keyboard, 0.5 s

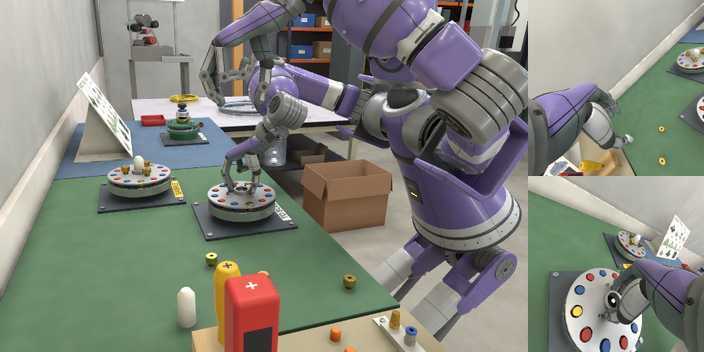R -46 356 897, 1 100 2, -92 0 40, 37, tips 15 20 124, 24 72 126, 6 73 126, -11 43 55. L -35 93 613, 0 100 0, 99 0 10, 44, tips 15 -17 124, 24 -77 126, 6 -76 125, -10 -40 66. Base. Camera 436, 1 34 94, 100 -2 0

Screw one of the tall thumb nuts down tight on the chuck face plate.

R> a6 r23 s26 q6 z4 thumb 0 1 0 index 0 1 0 ring 1 -1 6
